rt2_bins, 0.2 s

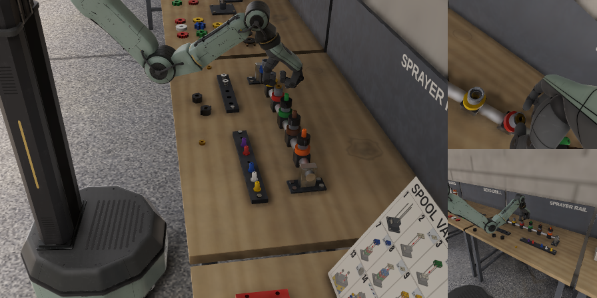R 713 -85 914, -17 0 -99, 98 3 -17, 16, tips 22 32 129, 23 82 131, 8 51 84, -13 48 75. Base. Camera 502 -1509 1685, 2 82 -58, 100 -3 -1

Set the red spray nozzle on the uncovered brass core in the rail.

0 127 127 136 128 128 128 224 128 128 128 128 128 127 128 128 129 128 128 129 128 128 128
